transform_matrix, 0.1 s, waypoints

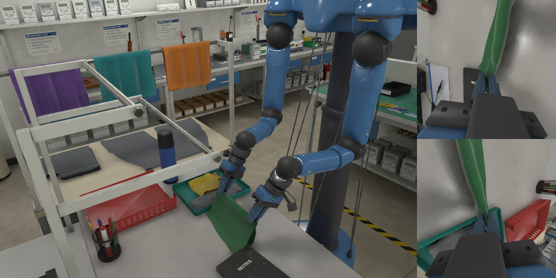R 522 -18 111, 52 0 -86, 86 1 52, 9. L 521 177 111, 51 -17 -84, -85 0 -52, 11. Base. Camera 1033 823 834, -43 -78 -45, -86 50 -5
right matrix: -0.012 0.856 0.517 0.522 1.000 0.012 0.003 -0.018 -0.004 0.517 -0.856 0.111; gripper: 0.009
left matrix: -0.085 -0.853 0.514 0.521 -0.985 -0.005 -0.171 0.177 0.148 -0.521 -0.840 0.111; gripper: 0.011
base: 0.000 0.000 0.000

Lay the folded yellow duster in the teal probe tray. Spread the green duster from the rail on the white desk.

right matrix: -0.012 0.850 0.527 0.500 1.000 0.013 0.002 -0.016 -0.005 0.527 -0.850 0.101; gripper: 0.005
left matrix: -0.070 -0.868 0.492 0.499 -0.989 -0.004 -0.148 0.179 0.130 -0.497 -0.858 0.106; gripper: 0.006
